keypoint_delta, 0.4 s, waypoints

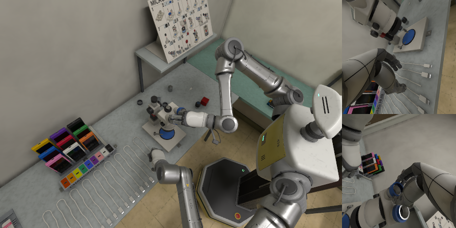R 74 691 428, -56 66 50, -82 -54 -20, 39, tips 14 23 134, 26 78 136, 7 78 135, -11 47 60. L -30 899 288, -34 94 -1, 10 3 -99, 51, tips 13 -17 134, 25 -85 136, 7 -85 135, -11 -43 72. Base. Camera 995, 6 83 55, 100 -7 0

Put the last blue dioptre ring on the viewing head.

R498502501488492497512508504t499516496i499491498m500493497r500499500 L500500500501500496500500505t500500500i500500500m500500500r500501499 B500500500
